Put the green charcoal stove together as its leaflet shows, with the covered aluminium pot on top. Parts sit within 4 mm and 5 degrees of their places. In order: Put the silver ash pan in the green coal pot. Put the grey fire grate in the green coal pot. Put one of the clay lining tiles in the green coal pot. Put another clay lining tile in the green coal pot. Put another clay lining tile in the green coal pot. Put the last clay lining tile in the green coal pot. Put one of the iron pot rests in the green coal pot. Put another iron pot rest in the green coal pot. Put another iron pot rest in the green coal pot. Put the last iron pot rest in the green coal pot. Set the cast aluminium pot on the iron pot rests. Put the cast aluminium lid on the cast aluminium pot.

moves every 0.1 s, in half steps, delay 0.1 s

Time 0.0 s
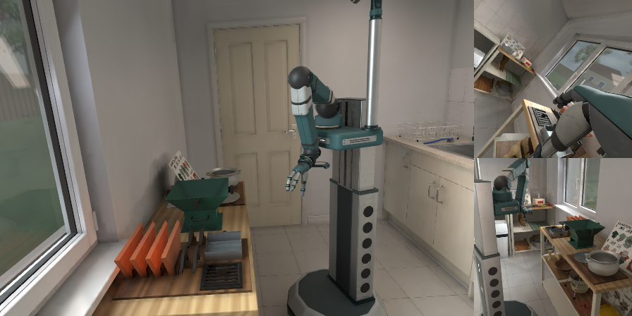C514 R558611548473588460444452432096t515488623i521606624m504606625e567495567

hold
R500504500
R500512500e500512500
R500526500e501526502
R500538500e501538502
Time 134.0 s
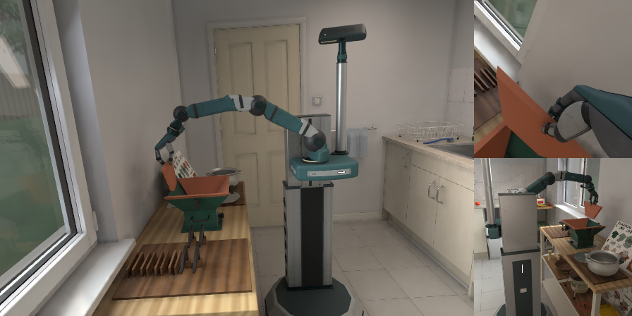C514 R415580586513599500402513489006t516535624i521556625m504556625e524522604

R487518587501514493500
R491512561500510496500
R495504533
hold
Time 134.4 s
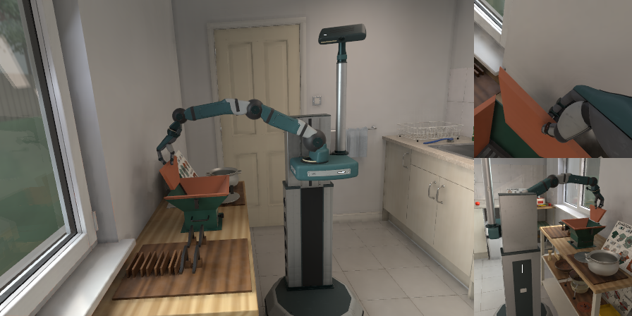C514 R412584602517599499402517498006t516535624i521556625m504556625e520527611

hold
hold
hold
hold
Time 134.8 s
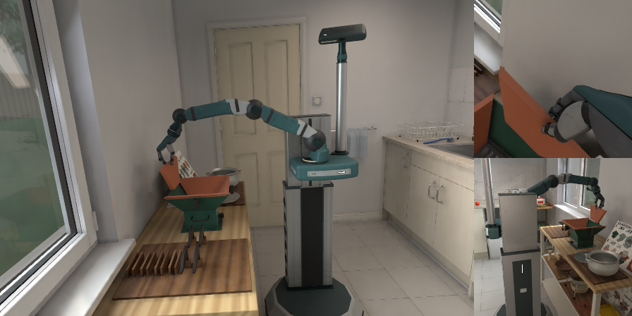C514 R412585602517599499401517498006t516535624i521556625m504556625e520527612

hold
hold
R503496501
hold
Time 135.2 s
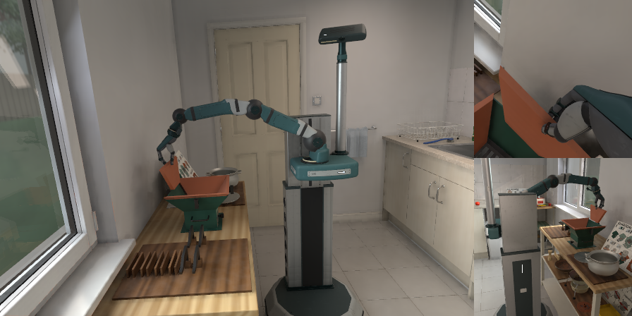C514 R412585602517599499401517498006t516535624i521556625m504556625e520527612

hold
hold
R502512499502496499500
R504532498504492500500
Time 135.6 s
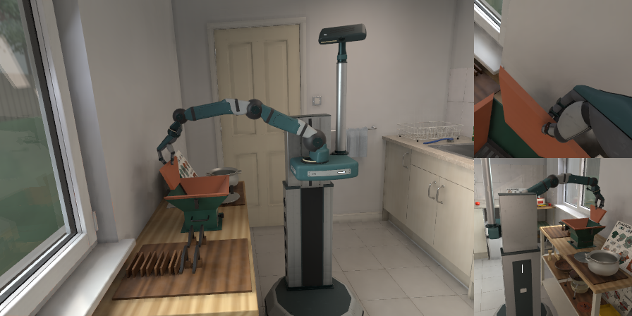C514 R412585602517599499401517497006t516535624i521556625m504556625e520527612

R503546497504492500500
R501548497503492501500
R499548498503494501500
R497542499
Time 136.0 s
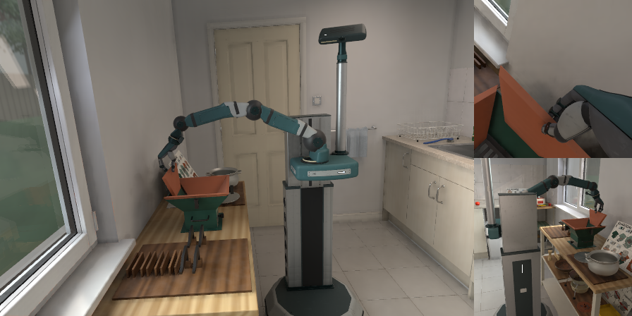C514 R412595602517599503402517492006t516535624i521556625m504556625e520528612

R496540500
R496540500
R494540501
R494540501
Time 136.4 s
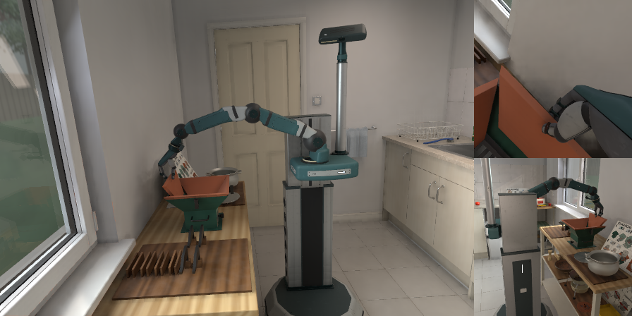C514 R411604602517599503402517491006t516536624i521557625m504557626e518531611

R494538501
R496538500t500523491i500484494m500489495
R500524500t500507498i500494498m500496498
Rt500498500i499500499m500500499
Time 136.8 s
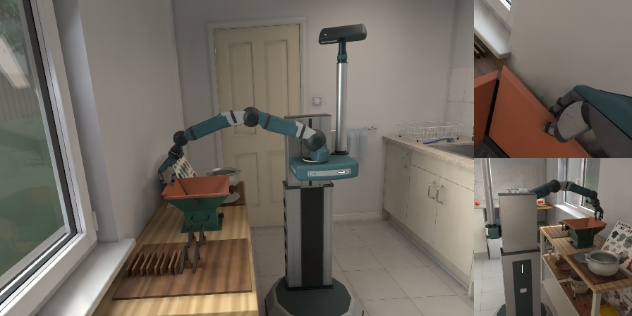C514 R410613602517598503402518491006t516538623i522560626m504559627e516536611

Rt500496500i499502499m501502499
Rt500495500i499503499m501504499
Rt500491500i500508500m500509499
R502500499t500493500i500505500m500507499
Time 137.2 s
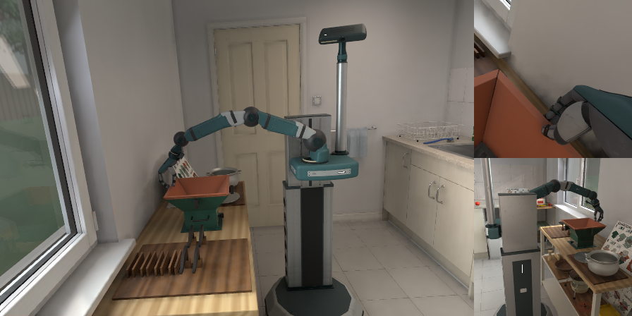C514 R410612602516599503402517492014t515533624i521562625m505562626e516535611

Rm500504499
R500496500t500499500
R489482501m500499500
R477464497i500501500m499500500
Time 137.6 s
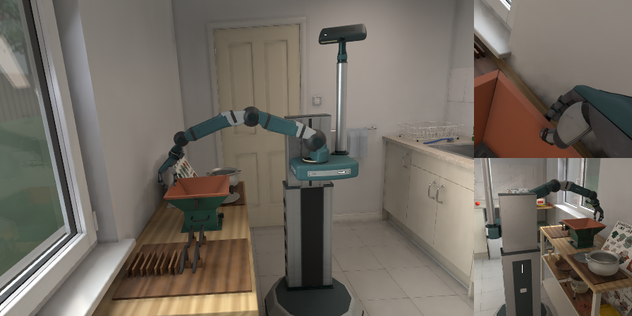C514 R410612602516599503402517491025t515527624i521567625m505567625e516535611

R481450487498502501500t500506499i500497499m500499499
R494446468495502504500t500502500i500498500m500498500
R511462433493504508500t500507498i500495499m500497499
R525484401488506512500t501515496i500490498m500494499
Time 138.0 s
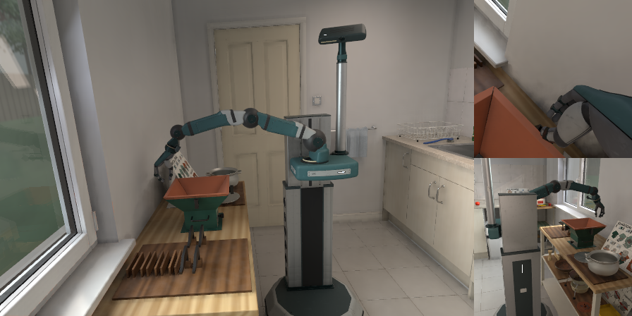C514 R407602597514599501401514492020t515530624i521565625m504566625e515537610

R531498382484508514500t500501500i500499500m500500501
R532500379482508513500t501505499i500497499m500498500
R532500379481506511500t499490503i500506502m500502501
R532500377479506512500
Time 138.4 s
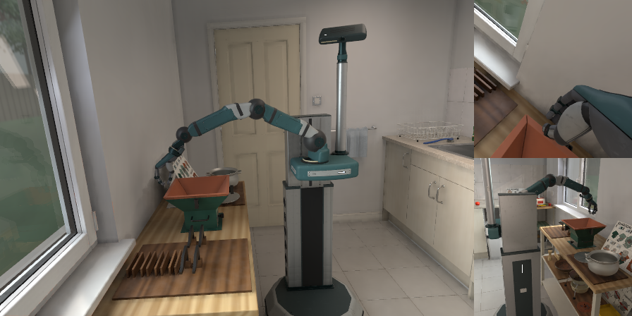C514 R413601573505599489400505496010t516537622i521560624m504563625e522526602

R532500377478506510500
R532500379478504510500
R532504379477504508500
R534508378475504507500
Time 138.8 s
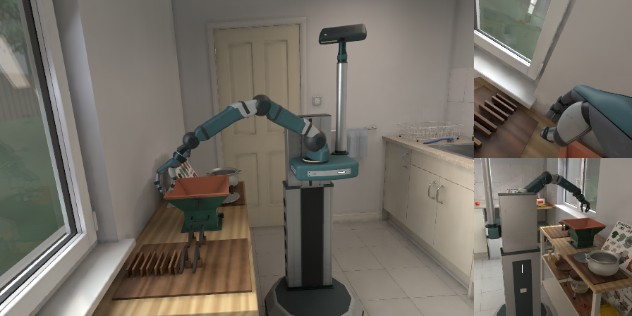C514 R420601548498596474400497499020t515529624i521564626m504564625e527521594

R536518382475504507500
R539530385475502507500
R545544391476502505500
R548556399477502502500
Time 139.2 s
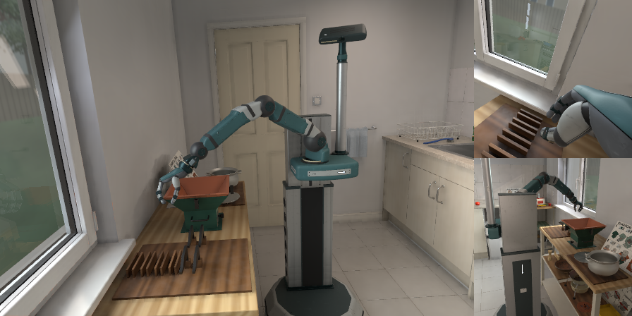C514 R428607521492589455400493503020t515529624i521564626m504564625e530523583

R549566407477500502500
R550576413477500502500
R550578417478500501500
R546574424480500500500
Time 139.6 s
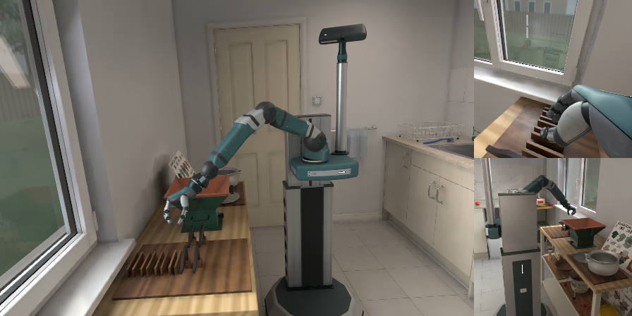C514 R438622502492581442400493504020t515529624i521564626m504564625e530531574

R537558441485500500500
R527540459488500499500
R514518478494500501500
R507506490
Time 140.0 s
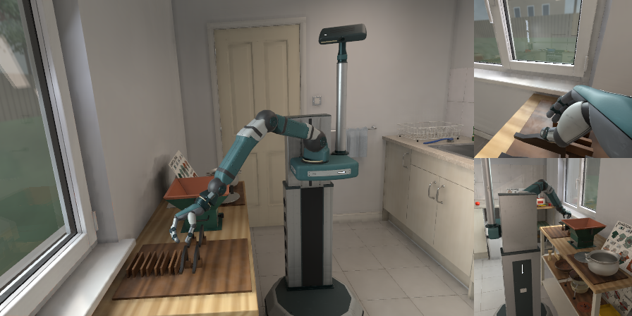C514 R444630493492576435400494505020t515529624i521564626m504564625e530537569

hold
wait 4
R498500501
hold
hold
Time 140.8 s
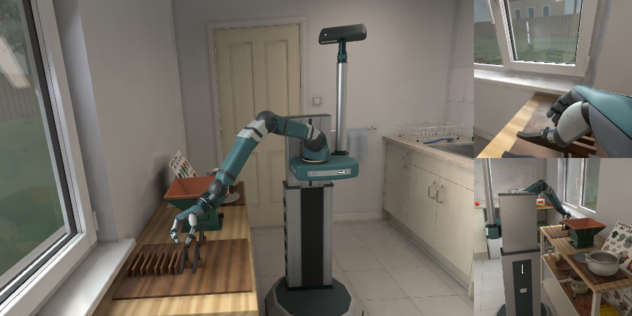C514 R444631493492575435400493504020t515529624i521564626m504564625e530538568

hold
R500522500
R499542503
R499550503
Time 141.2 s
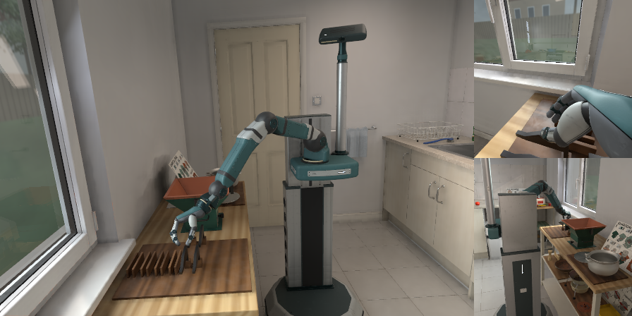C514 R444635493492575435400493504020t515529624i521564626m504564625e529541568

R499544503
R501540502
R501536502
R501522502
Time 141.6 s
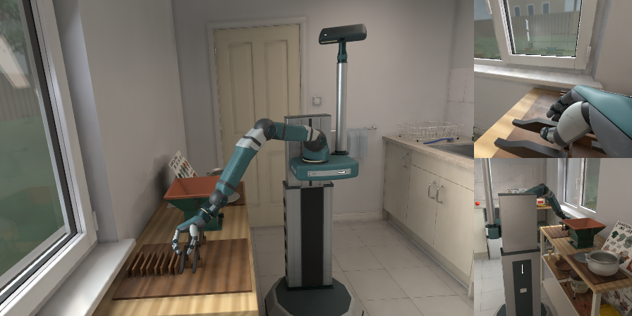C514 R444642493492575435400493504020t515529624i521564626m504564625e528546567

hold
R500500500
Rt500505500i500494500m500495500
hold
Rt500505500i500494500m500495500
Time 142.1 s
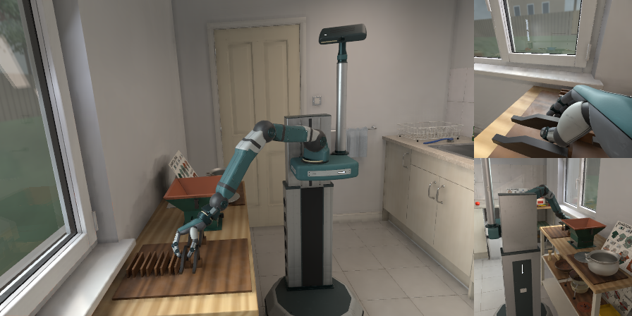C514 R444645493492575435400493504016t515531624i521562626m504562625e528548567

Rt500505500i500494500m500495500
Rt500504500i500494500m500495500
Rt500502500i500497500m500495500
Rt501506498i500494498m500498499
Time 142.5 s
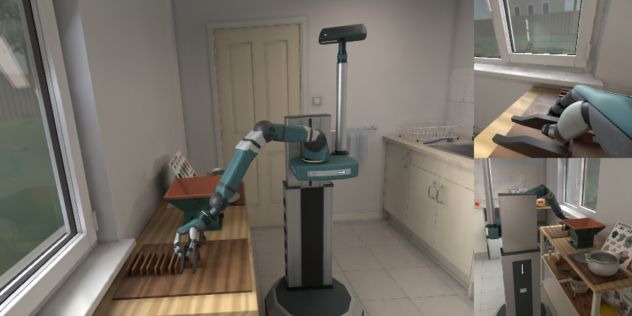C514 R444645493492575435400493504007t515535625i521557626m504557626e528548567

Rt502519493i499487494m500495497
R500500500t504530487i499481491m500492495
Rt504532485i499479490m501491495
Ri497479490m501490495
R500498500i496479490
